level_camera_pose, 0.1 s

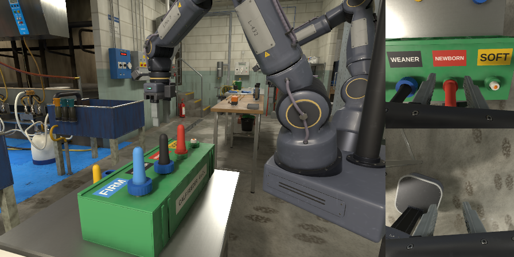R 368 126 1088, 0 100 0, 48 0 88, 42. L -99 151 734, 0 100 0, 45 0 89, 46. Base. Camera 382, 0 23 97, 100 0 0
R592531522500600500548500588042 L475538434500600500545500589046 B500500500

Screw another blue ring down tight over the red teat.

L462543438500600500523500597073
